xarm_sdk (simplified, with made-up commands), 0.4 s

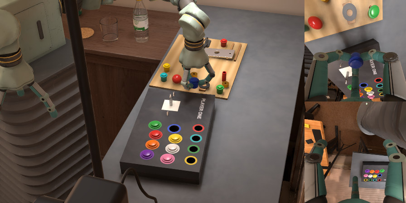R 305 -168 274, 0 0 -100, 0 100 0, 142, tips 0 -82 147, 71 41 147, -71 41 147. L 423 387 90, 0 0 -100, 79 61 0, 24, tips 0 22 132, 17 -10 131, -17 -9 131. Base. Camera 1208 -625 1022, -55 57 -61, 74 67 -5
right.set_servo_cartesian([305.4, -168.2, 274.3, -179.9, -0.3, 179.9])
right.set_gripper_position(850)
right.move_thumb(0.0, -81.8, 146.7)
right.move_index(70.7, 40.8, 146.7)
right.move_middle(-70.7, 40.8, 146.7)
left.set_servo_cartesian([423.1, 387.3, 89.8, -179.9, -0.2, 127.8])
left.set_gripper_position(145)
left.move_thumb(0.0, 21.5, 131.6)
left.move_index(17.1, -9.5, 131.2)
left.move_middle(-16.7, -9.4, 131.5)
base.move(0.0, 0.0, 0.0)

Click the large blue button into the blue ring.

right.set_servo_cartesian([305.4, -168.8, 274.2, -179.9, -0.2, 179.9])
left.set_servo_cartesian([463.9, 275.5, 103.9, -179.5, 0.0, 124.5])
left.set_gripper_position(57)
left.move_thumb(0.0, 16.8, 128.8)
left.move_index(9.6, -5.8, 127.2)
left.move_middle(-8.1, -5.0, 126.3)
